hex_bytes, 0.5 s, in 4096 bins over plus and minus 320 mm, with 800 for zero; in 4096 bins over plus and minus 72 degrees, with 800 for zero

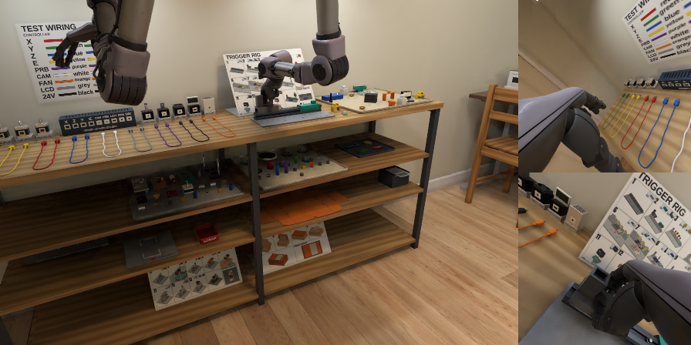R 23 331 1484, -2 100 -1, -35 1 94, 34, tips 15 22 124, 23 71 126, 5 72 125, -12 43 56, -28 40 51. L -537 96 1089, -25 97 -4, 97 25 -6, 96, tips 15 12 123, 26 -105 124, 5 -106 125, -16 -106 122, -40 -102 103. Base. Camera 1236, -2 39 92, 100 5 0

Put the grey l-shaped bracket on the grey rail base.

800802835800800800CBC8018057FA800800800800800800800800800800800800800800800800800800000800800800800800800800800800800800800800800800800800800
